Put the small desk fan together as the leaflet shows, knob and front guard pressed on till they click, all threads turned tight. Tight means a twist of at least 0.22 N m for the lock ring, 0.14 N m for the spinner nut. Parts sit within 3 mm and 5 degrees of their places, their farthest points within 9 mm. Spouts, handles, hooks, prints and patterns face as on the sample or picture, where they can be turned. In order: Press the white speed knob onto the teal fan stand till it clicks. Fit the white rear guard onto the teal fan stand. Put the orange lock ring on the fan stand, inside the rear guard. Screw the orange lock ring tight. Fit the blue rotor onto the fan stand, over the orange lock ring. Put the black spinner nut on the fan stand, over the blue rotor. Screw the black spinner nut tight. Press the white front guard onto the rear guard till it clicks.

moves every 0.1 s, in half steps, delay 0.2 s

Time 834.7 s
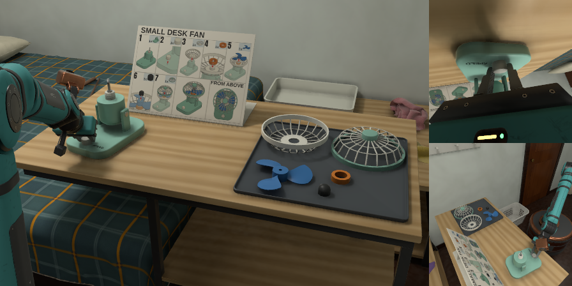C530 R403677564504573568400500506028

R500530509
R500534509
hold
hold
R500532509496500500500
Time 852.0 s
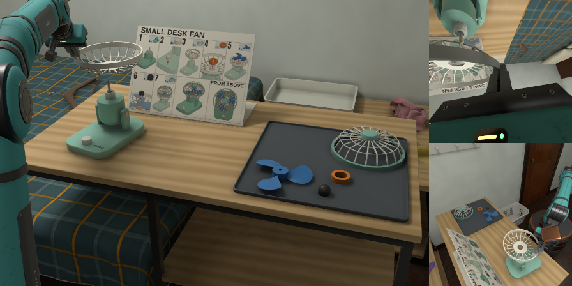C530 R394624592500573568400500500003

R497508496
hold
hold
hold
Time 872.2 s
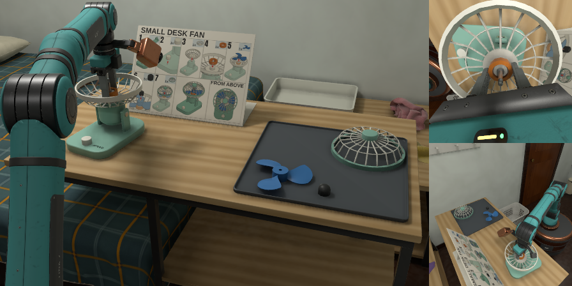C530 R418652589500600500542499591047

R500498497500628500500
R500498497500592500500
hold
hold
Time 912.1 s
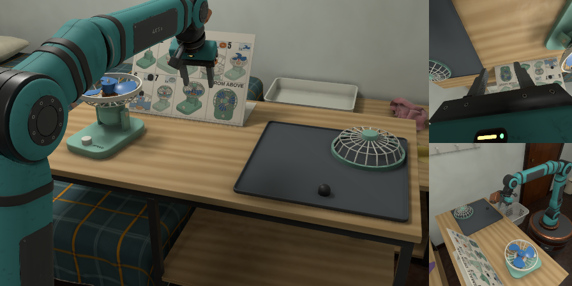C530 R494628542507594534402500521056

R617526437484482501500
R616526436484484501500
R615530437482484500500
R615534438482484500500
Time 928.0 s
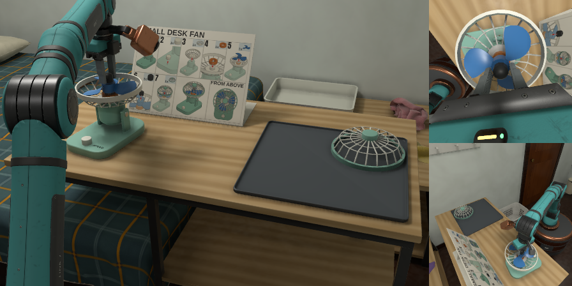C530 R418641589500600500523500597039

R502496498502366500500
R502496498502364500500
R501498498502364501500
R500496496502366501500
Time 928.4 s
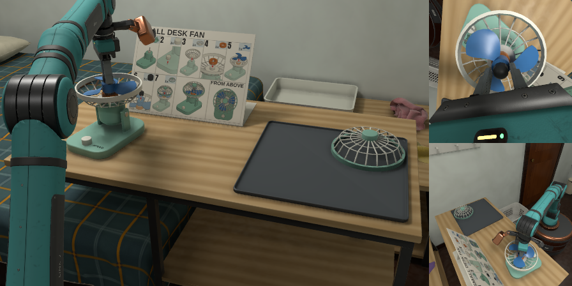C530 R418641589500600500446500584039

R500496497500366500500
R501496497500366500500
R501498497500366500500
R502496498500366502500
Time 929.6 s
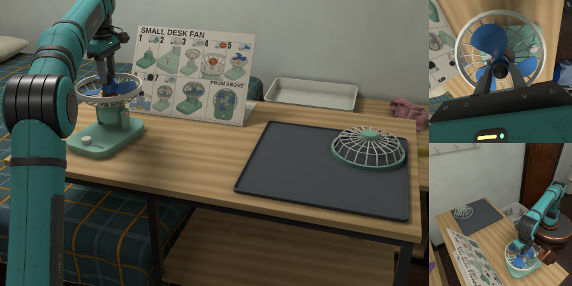C530 R418641589500600501486501401039

R500498496498366500500
R501498496498366499500
R499498497500366500500
R501496498500388500500
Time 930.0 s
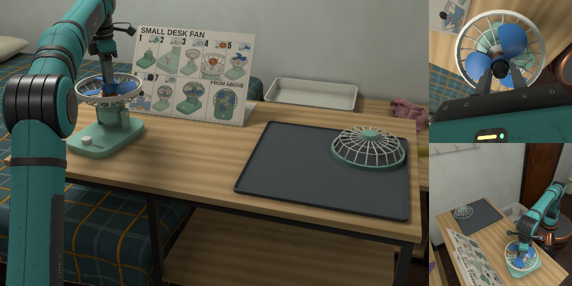C530 R418641589500600500561500421039

R500496497500432500500
R501496497
hold
R501496497500500500486
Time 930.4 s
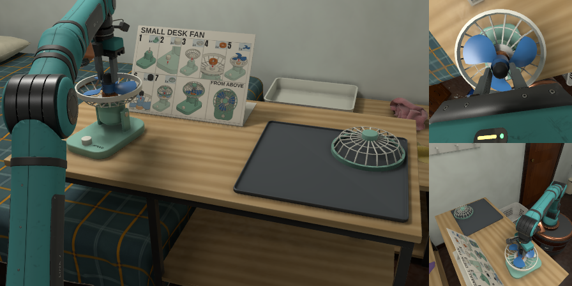C530 R418641589500600500592500460039

R501496497500500500500
hold
hold
R501496497500524500492
R501496497500568500500
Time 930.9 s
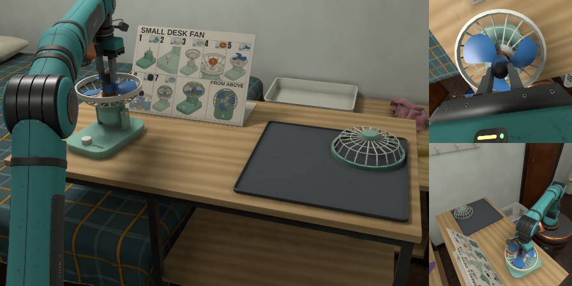C530 R418641589500600500592500460030

R501496497500606500500
R501496497500626500500
R500496497500632500500
R501496496500634500500
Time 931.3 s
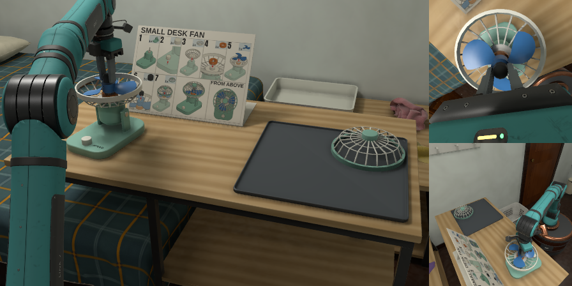C530 R418641589500600500568500427030

R502496496500634500500
R501496496500634500500
R500496496500636500500
R501496496500636500500
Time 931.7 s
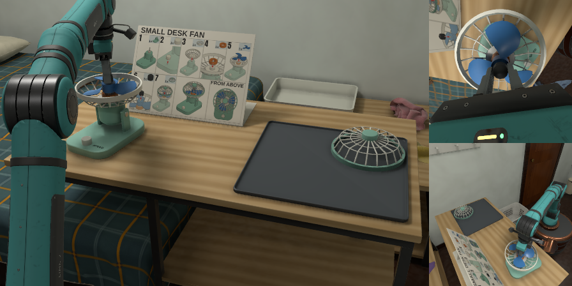C530 R418641589500600500495500400030

R501496496500636500500
R501496497500634500500
R502496496500634500500
R501496496500634500500
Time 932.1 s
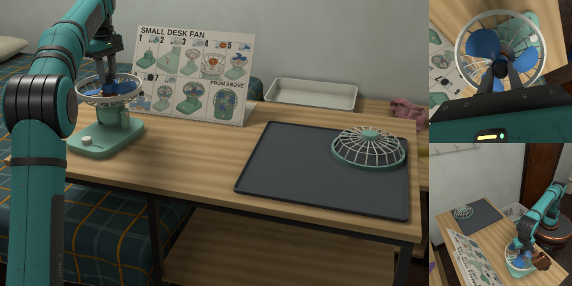C530 R418641589500600500424500435030

R502496496499634502500
R501496496500634502500
R500496496500636500500
R499496496500636500500
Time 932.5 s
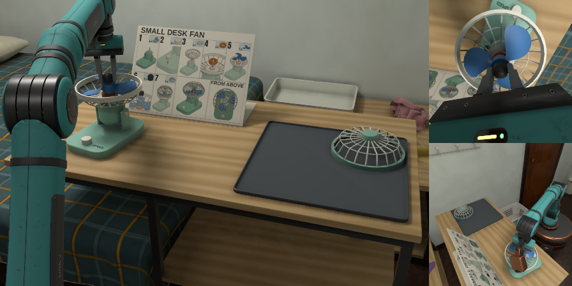C530 R418641589500600500400500510030

R500496496500636500500
R499496496500634500500
R501496496500634500500
R500496496500634500500
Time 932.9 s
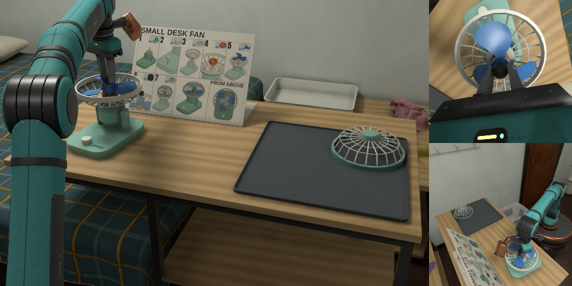C530 R418641589500600500439500579030

R500496496500634500500
R501496496500634500500
R500496496500636500500
R499496496500636500500
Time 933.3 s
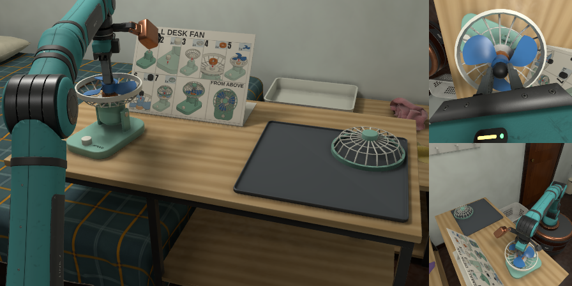C530 R418641589500600500514500599030

R501496497500634500500
R500496497500634500500
R500496497500610500500
R499496497500568500500
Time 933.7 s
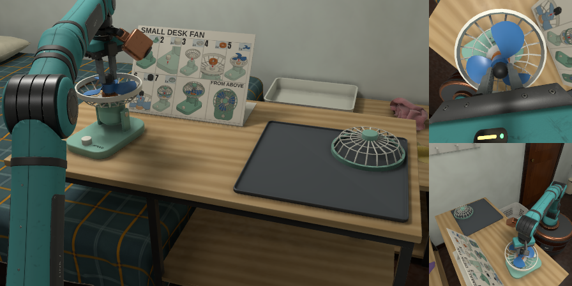C530 R418641589500600500581500558030

hold
hold
hold
hold
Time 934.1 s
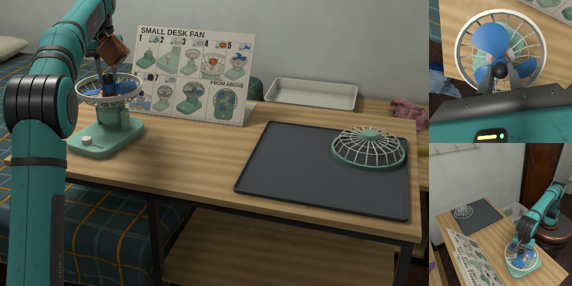C530 R418641589500600500597500522030

R501496496500500500510
R501496496500500500509
hold
hold
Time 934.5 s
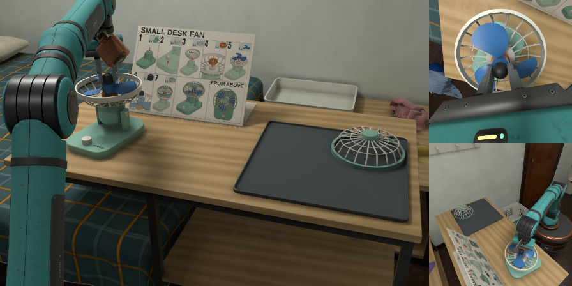C530 R418641589500600500598500522039

R500498498502494500500
R500498498502456500500
R500496498500412500500
R501496498500380500500
R501498498500368500500
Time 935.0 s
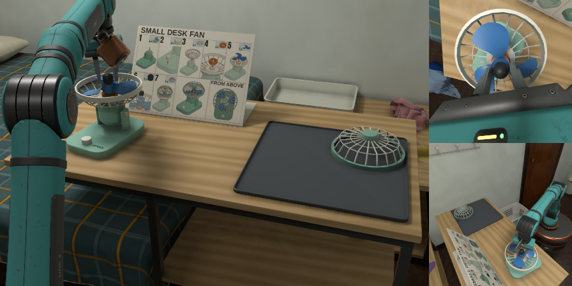C530 R418641589500600500594500535039

R501496496500366500500
R502496496501366499500
R501496497502366499500
R501496497502366499500
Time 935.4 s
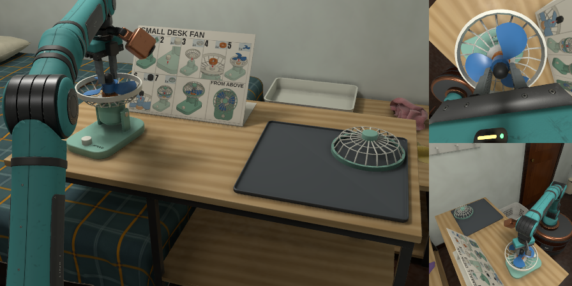C530 R418641589500600499542501591039

R500496498502366500500
R500496498502364500500
R501496496502364501500
R502496496502366501500
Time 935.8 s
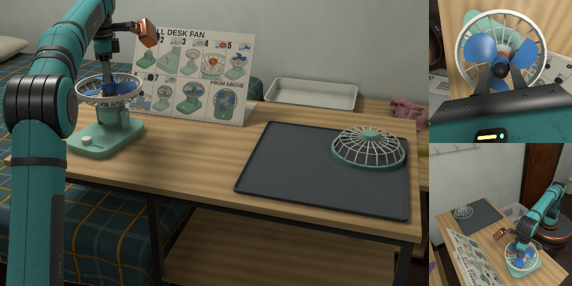C530 R418641589500600500464500593039

R503496497500366500500
R500498497500366500500
R501498497500364500500
R501496498501366502500
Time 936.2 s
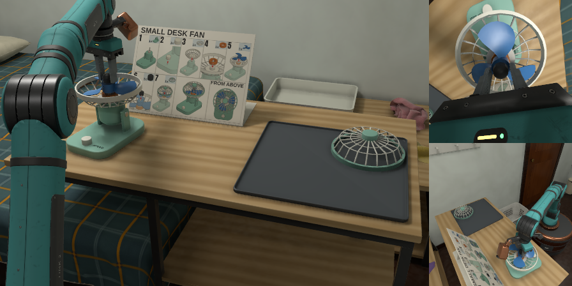C530 R418641589501600500408501538039

R502496498500366502500
R500496498500366502500
R501498498500364500500
R499496497500364500500
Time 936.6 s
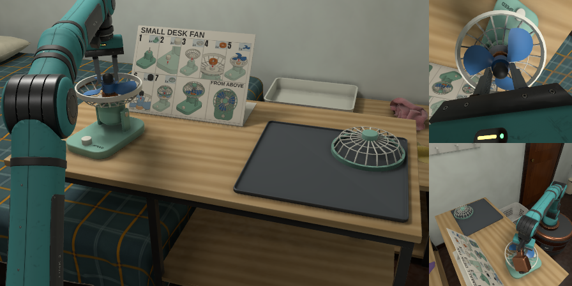C530 R418641589500600500408500460039

R501496496500366500500
R500496497500366500500
R501498497500366500500
R501498498498366500500
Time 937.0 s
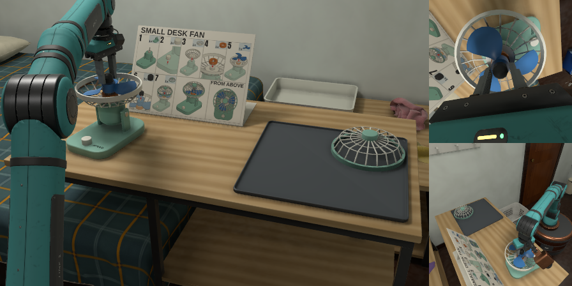C530 R418641589501600500466501406039

R502498498498366500500
R500496498500366500500
R501496498500364500500
R500496496500372500500
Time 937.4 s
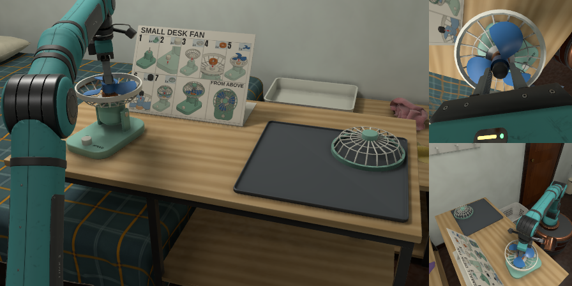C530 R418641589500600500544500410039

R500496497500410500500
R500498497500454500500
hold
R501496497499498498486
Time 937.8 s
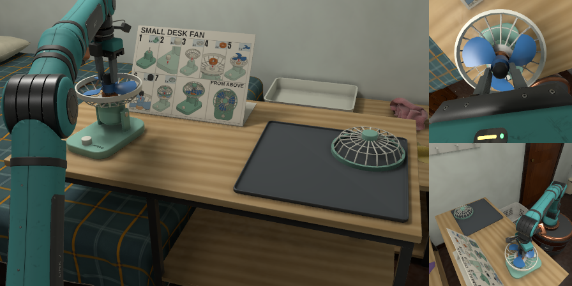C530 R418641589500600500591501458039

hold
R501496497500500500500
hold
R501496497500508500492
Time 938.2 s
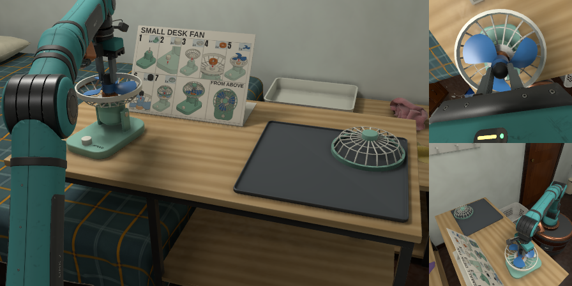C530 R418641589500600500592500461030

R501496497500546500500
R501496497500588500500
R501496497500618500500
R500496497500630500500
R500496497500634500500
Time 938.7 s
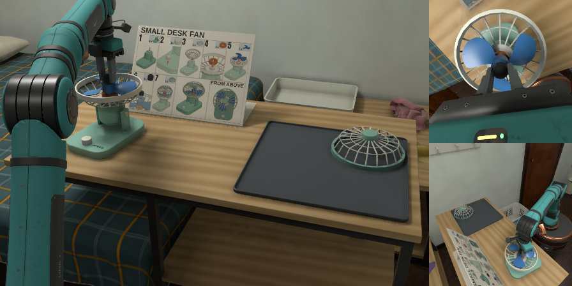C530 R418641589500600500575500434030

R500496496500636500500
R501496496500634500500
R501496496500634500500
R502496496500634500500
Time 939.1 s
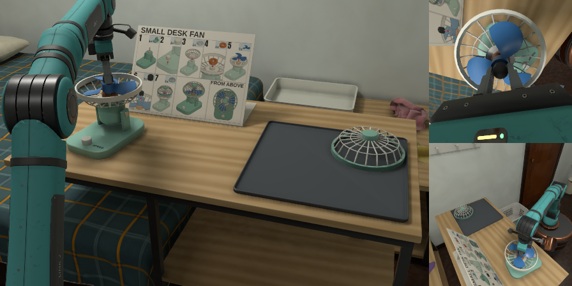C530 R418641589500600500505500400030

R501496496500636500500
R500496496500636500500
R502496496500636500500
R501496496500634500500
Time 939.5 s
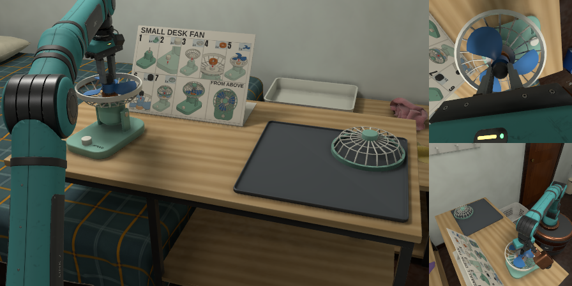C530 R418641589500600500431500428030

R500496496500634500500
R501496496500634500500
R500496496500636500500
R500496496500636500500
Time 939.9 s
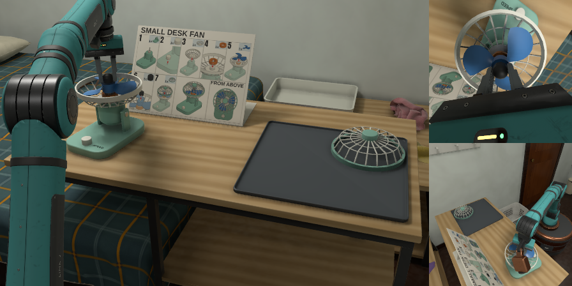C530 R418641589500600500400500500030

R501496496500634500500
R500496496500634500500
R500496497500634500500
R501496496500636500500
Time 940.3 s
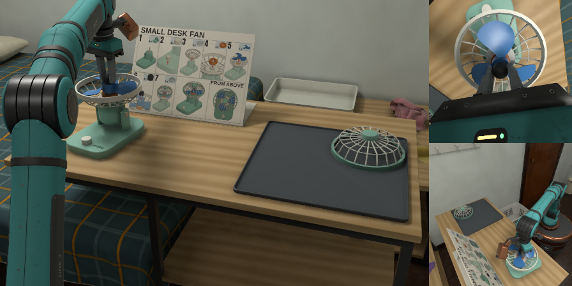C530 R418642589500600500431500572030

R500496496500636500500
R501496496500636500500
R500496496500634500500
R499496496500634500500
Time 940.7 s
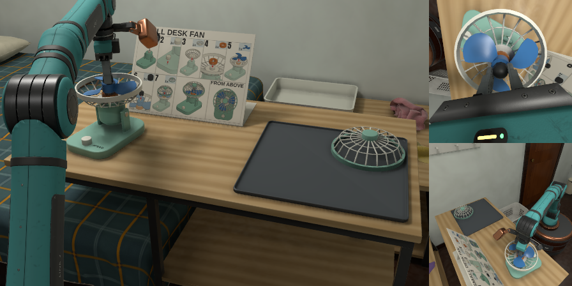C530 R418642589500600500505500600030

R501496496500634500500
R501496497500634500500
R500496497500628500500
R500496497500590500500
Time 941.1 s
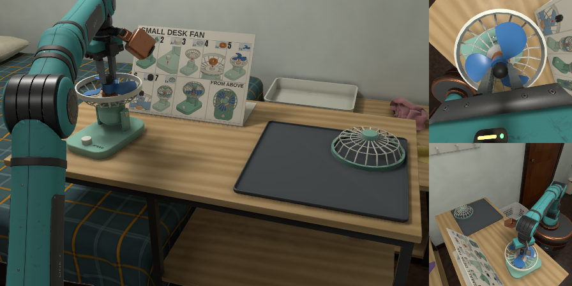C530 R418642589500600500575500566030

R499496497500548500500
hold
hold
hold
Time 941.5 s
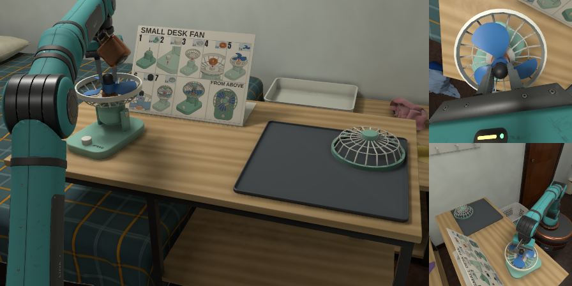C530 R418642589500600500598500522030

hold
R501496496500500500510
R501496496500500500509
hold
hold
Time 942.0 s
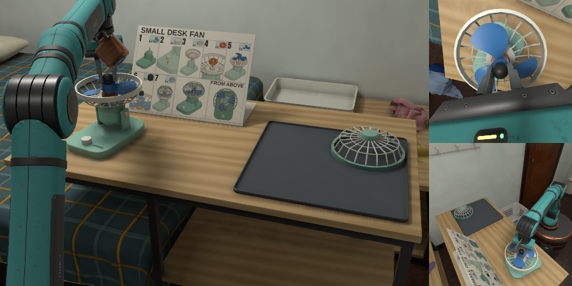C530 R418642589500600500598500521040

R502496498500476500500
R500496498500432500500
R500496498500394500500
R501498498502372501500
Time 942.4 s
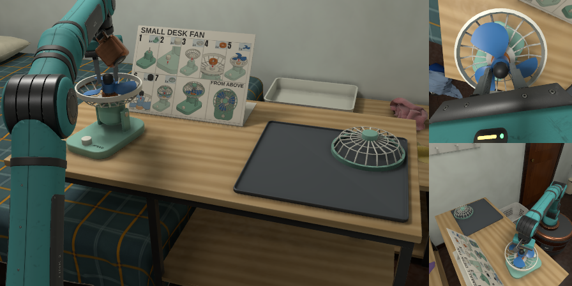C530 R418641589500600500596500528039

R501496498502366501500
R501496496501366501500
R500496497502366499500
R500498496502366499500
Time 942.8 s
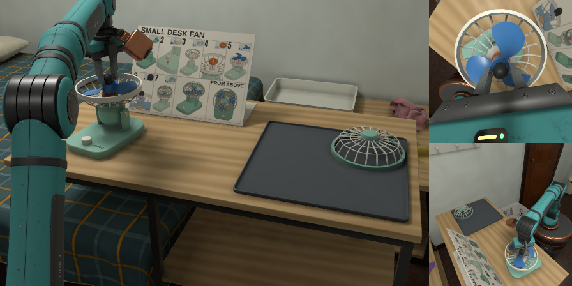C530 R418642589500600500551500586039

R499496496502364500500
R500496496502364500500
R500496498502366500500
R501496498502366501500
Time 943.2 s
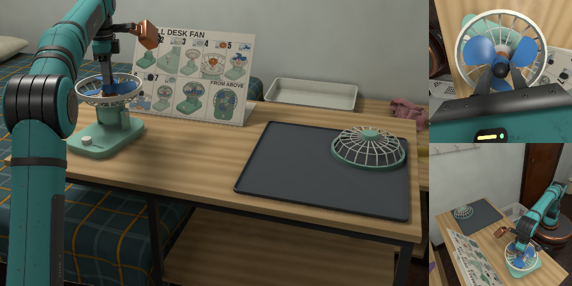C530 R418642589500600500474500596039

R501498498500366500500
R503496497500366500500
R502496496501366502500
R501496497501366502500
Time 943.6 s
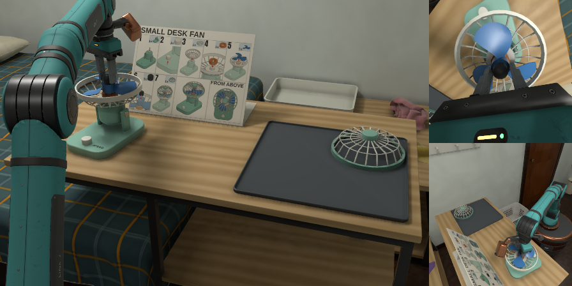C530 R418642589500600500412500548039

R502496498502364502500
R500498498502364500500
R501496496500366500500
R500496496500366500500
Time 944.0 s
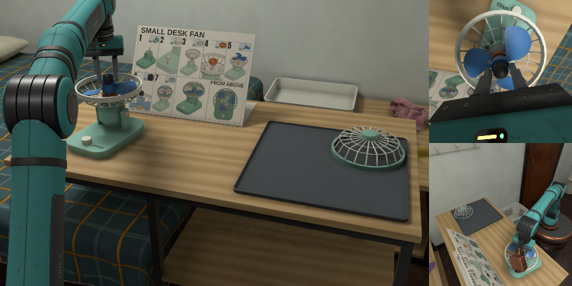C530 R418642589500600500405500469039

R501498498499366502500
R501498499499366501500
R501498497500366500500
R501496497500364500500
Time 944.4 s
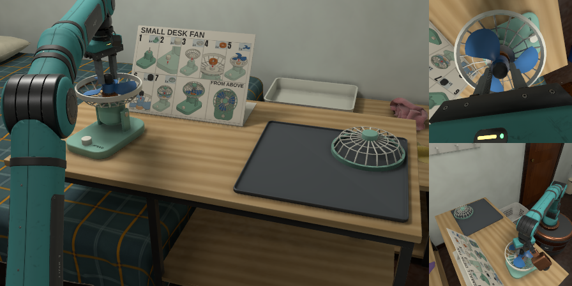C530 R418641589500600500456500410039

R499496496500364500500
R500496498500366500500
R501498498500366500500
R502496496500366500500
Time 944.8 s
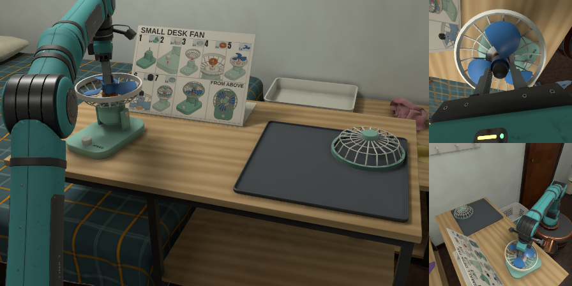C530 R418642589500600500535500406039

R502496497498390499500
R500496497499432498500
hold
R499498498500492500500
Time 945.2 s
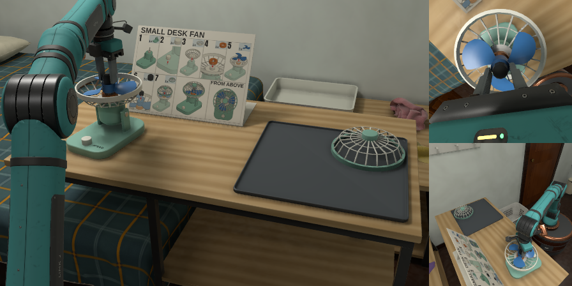C530 R418641589500600500589500454039

R501496497500500500486
hold
hold
hold
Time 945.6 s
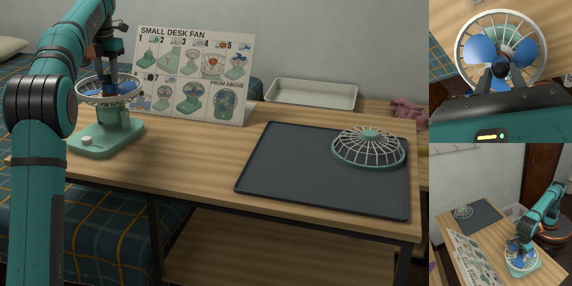C530 R418642589500600500592500460030

R501496497500524500500
R501496497500566500492
R501496497500606500500
R501496497500626500500
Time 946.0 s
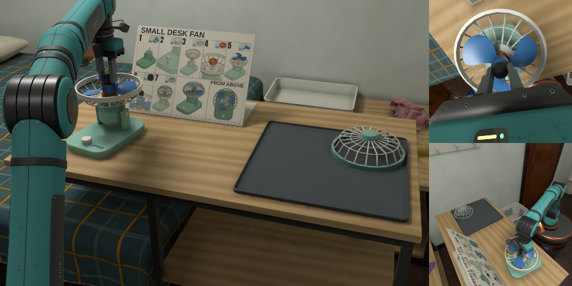C530 R418642589500600500585500447030

R500496497500632500500
R501496496500634500500
R502496496500634500500
R501496496500634500500
